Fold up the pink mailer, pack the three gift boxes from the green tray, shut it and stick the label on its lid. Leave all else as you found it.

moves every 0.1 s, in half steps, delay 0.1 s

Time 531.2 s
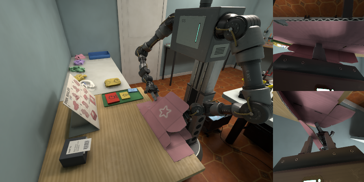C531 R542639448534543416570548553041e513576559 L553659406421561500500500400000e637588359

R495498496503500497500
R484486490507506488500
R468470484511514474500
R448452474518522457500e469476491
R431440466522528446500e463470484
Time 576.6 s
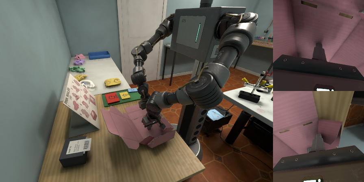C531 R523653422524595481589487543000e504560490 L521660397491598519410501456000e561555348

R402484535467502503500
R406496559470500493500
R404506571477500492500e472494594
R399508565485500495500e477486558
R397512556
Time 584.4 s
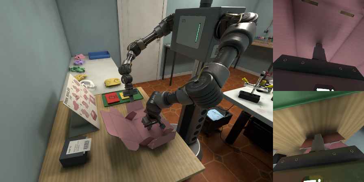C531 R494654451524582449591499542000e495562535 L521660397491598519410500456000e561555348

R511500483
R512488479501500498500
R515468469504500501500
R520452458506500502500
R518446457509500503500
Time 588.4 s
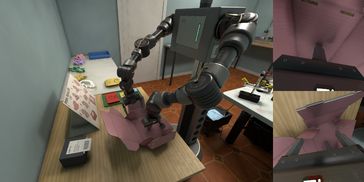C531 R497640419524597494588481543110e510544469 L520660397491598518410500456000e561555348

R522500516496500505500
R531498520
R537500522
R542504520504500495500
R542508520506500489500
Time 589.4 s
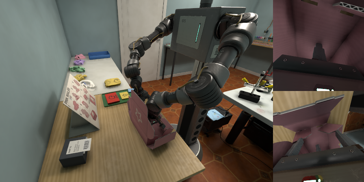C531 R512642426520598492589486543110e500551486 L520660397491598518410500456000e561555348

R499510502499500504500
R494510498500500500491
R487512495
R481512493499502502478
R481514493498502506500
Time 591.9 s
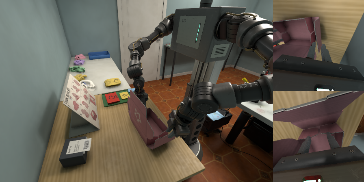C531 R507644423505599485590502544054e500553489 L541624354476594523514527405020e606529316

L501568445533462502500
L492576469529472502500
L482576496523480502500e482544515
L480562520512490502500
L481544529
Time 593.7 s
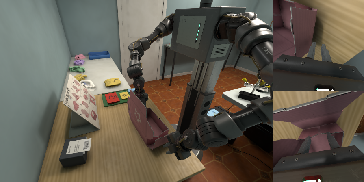C531 R507644423505599485590502544054e500553489 L539645350467587537538548421020e607542320

L472486554495500496540
L468490559500500500540
L469504555500500500540
L475520546499498502534e469520514
L476526542497498503518
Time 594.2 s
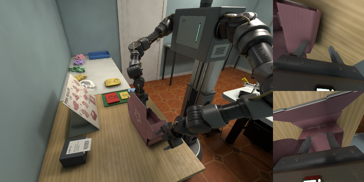C531 R507644423505599485590502544054e500553489 L533644362469590531540542419080e601544322

L479522535494498504500
L479514533490498503475
L483510528486496503500
L485508522482496502468
L489512517471496502500
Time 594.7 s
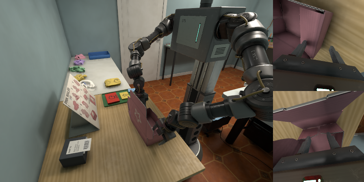C531 R507644423505599485590502544054e500553489 L528648371465590524541538417074e595549325

L490516509461496503482
L494520504452496504500
L494522498449496507492
L496524492457496512500e474532531
L500528489471496515493
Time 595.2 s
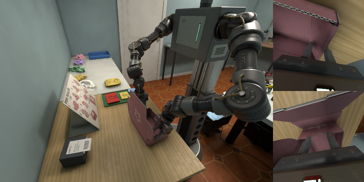C531 R507644423505599485590502544054e500553489 L527651374460591490543509410035e587556332

L502526488484498513495
L504520489492500510500
L502512490495500507500
L501510492497500501476
L501506492
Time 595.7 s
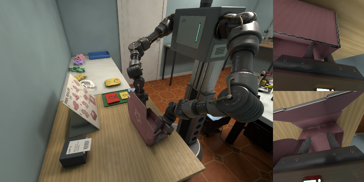C531 R507644423505599485590502544054e500553489 L527655373451584477544501410031e586560335

L501504492
L502500490
L501496492
L498496495
L496496501
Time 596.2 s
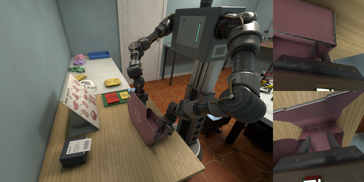C531 R507644423505599485590502544054e500553489 L528654372450584477544501410011e587559334

hold
hold
L495500502502500501497
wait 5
L495508502
L495514502
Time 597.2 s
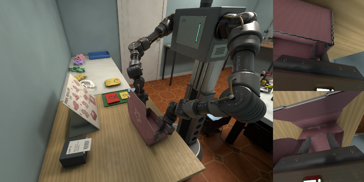C531 R507644423505599485590502544054e500553489 L528654372451584475544499410009e587559334

L495522502
L495530502
L495538502501500498506
L495540502
hold
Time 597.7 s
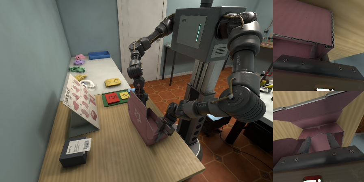C531 R507644423505599484590502544054e500553489 L528655372451584476544499410010e587560335

L495530502
hold
hold
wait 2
R499512504 L493516502
R497494508503502499466 L493514502e489502507
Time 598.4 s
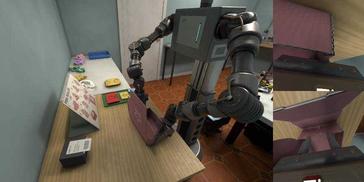C531 R507644423505599485590502544054e500553489 L528657372452584476544499410009e587561335

R494458517501514496500 L493512502
R488422527502528494500e463464538
R478410537500546494500e455458552
R473420544496564492500e456458563
R471446551495574490500e462472575
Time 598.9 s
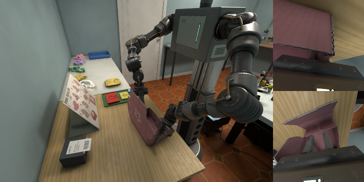C531 R506631428506599485596499527023e493547496 L528657372452584476544499410009e586561335

R466468558494576487500e467478584
R466488564493574485500e476494594
R464500564490572481500e486510601
R465514560489570479500
R464526551486568476500e515548604
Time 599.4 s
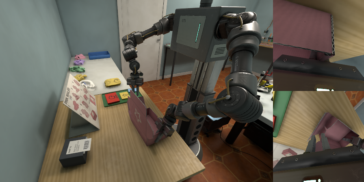C531 R498623443504597475591487462020e486543519 L528657372452585476544500410009e586561335

R465544536481566470500
R468560523477562468500
R475572504477554470500
R487576484477542475500
R501568468487526484500
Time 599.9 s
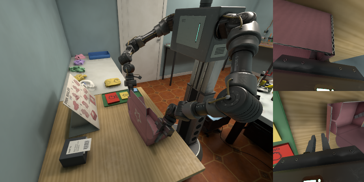C531 R490634452509589456550458424020e493558541 L528657372452585476544499410009e586561335

R513552460
R514530469
R505512487
hold
hold
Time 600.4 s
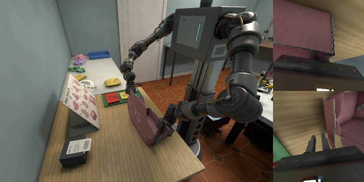C531 R492645445510586450538450422020e498566537 L528657372452585476544500410009e586561335

hold
R502486494505500504540
R507474488511502506540
R517470466511502506540
R523478449509502503540e489490443
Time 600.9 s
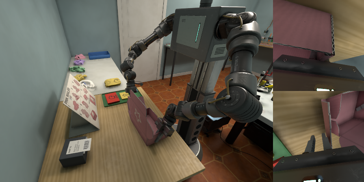C531 R493643445507588453539454420031e497565536 L528657372452585476544499410009e586561335

R528490442506500502540
R528502440500500500540
R522520453500500500526
R516528461499502502500
R514534469499502504500
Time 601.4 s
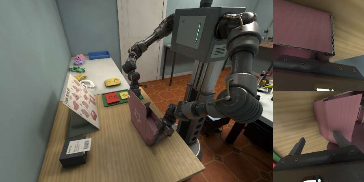C531 R499641432505590456539458418100e497566523 L528657372452585476544499410009e586561335

R513536471500502506492
R513528471503502510500
R513516471505502510470
R510510474508504514500
R508510479513504517472
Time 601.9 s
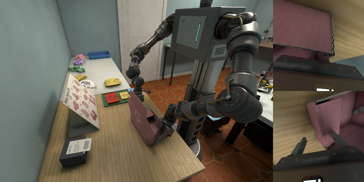C531 R503647424498590456540460417078e502570515 L528657372452585476544499410009e586561335

R504514484518504526500e514496445
R500518489524504534486e520496435
R498520495525504541500e527500431
R496522501525504543493
R493524506516504538500
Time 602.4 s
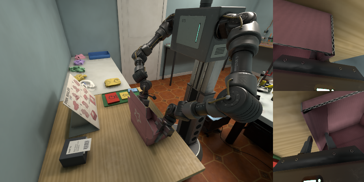C531 R504650420473592471544485411042e507570501 L528657372452585476544499410009e586561335

R490526509506504530495
R491524512499502519500
R493518508496500511500
R492516510498500506500
R492512510501500503475
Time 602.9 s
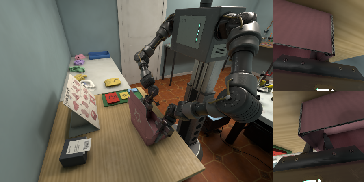C531 R504654421452584476543499410032e510571496 L528657372452585476544499410009e586561335

R492508510
R493506508
R493502508
R493498506
R494498504
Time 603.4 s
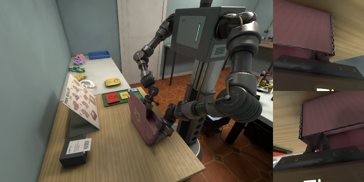C531 R503654422451583474543497410020e509571497 L527657372452585476544500410009e586561335

R496498501
R499498496
hold
R499500496501500498497
hold
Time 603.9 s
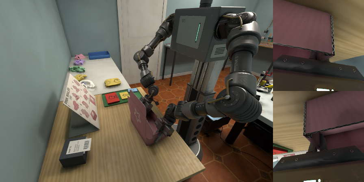C531 R503654423450583476543500410009e510571497 L527657372452585476544500410009e586561335

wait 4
R499506496
R499514496
R499522496
R499532496
R499540496501500498506e510502484
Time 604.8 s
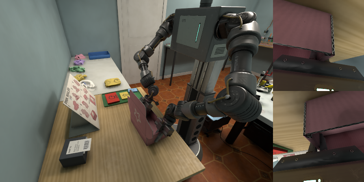C531 R503654423450583476543500410009e510571497 L527657372452585476544499410009e586561336

R499542496
hold
hold
hold
hold
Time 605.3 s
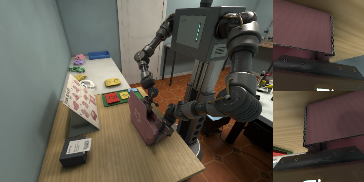C531 R503657423451584477544501410010e511571496 L527657372452585476544499410009e586561336

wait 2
R499514496 L495502496
R499508496 L494496498501502504500
R499502496 L488494509499504504500
R498496499 L480494525499506502500
R495494519497504501500 L473496552501508503500
